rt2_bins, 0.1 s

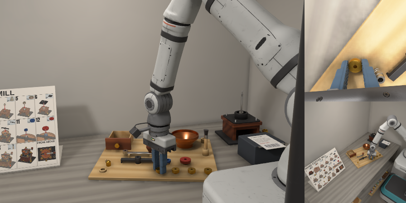R 458 223 30, 1 0 -100, 91 41 1, 24. Base. Camera -391 449 488, 94 -23 -26, -25 -97 -3

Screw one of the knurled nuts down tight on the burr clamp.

0 129 126 136 128 128 128 221 128 128 128
